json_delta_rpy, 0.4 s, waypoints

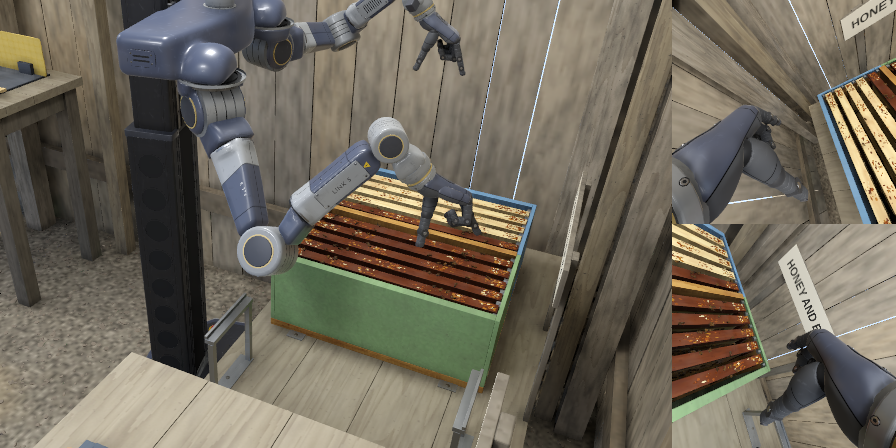R 564 -269 335, 19 -17 -97, 90 43 10, 72, tips 15 -12 123, 15 106 124, 6 43 74, -10 40 66, -21 39 60. L 511 297 480, 0 0 -100, -100 0 0, 72, tips 15 12 123, 15 -106 124, 6 -43 74, -10 -40 66, -21 -39 59. Base. Camera 477 -1337 983, -11 85 -52, 99 16 6

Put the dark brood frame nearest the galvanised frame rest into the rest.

{"right": {"position": {"x": -35.2, "y": -9.2, "z": -62.3}, "rotation": {"roll": 9.9, "pitch": 10.8, "yaw": 2.4}, "thumb": {"thumb_x": -0.2, "thumb_y": 0.3, "thumb_z": 0.1}, "index": {"index_x": 0.1, "index_y": 0.1, "index_z": 0.3}, "middle": {"middle_x": -0.1, "middle_y": -0.3, "middle_z": 0.5}, "ring": {"ring_x": -0.1, "ring_y": 0.0, "ring_z": -0.1}, "little": {"little_x": 0.5, "little_y": -0.8, "little_z": 0.3}}, "left": {"position": {"x": 0.0, "y": -0.1, "z": 0.2}, "rotation": {"roll": -0.1, "pitch": -0.1, "yaw": 0.0}, "thumb": {"thumb_x": -0.1, "thumb_y": -0.3, "thumb_z": 0.1}, "index": {"index_x": 0.1, "index_y": -0.1, "index_z": 0.3}, "middle": {"middle_x": -0.1, "middle_y": 0.2, "middle_z": 0.1}, "ring": {"ring_x": 0.0, "ring_y": -0.1, "ring_z": -0.3}, "little": {"little_x": -0.1, "little_y": 0.2, "little_z": 0.7}}, "base": {"forward": -0.1, "left": 0.1, "turn_left": 0.0}}
